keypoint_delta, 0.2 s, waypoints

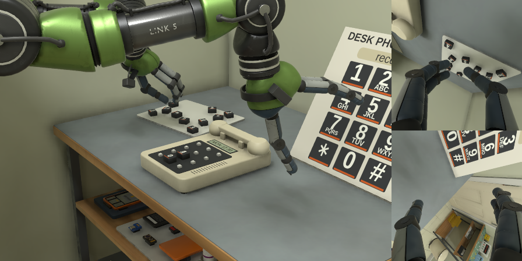R 190 327 847, 71 68 17, 66 -73 15, 126, tips 0 -75 146, 12 74 147, -12 74 147. L -72 408 1311, 54 81 22, -74 34 59, 25, tips 0 22 146, 12 -21 146, -12 -20 146. Base. Camera 1339, -1 35 93, 100 3 0

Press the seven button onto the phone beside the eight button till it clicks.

R500500500t500500500i500500500m500500500 L515499569447520491458531501t500500500i500500500m500500500 B500500500
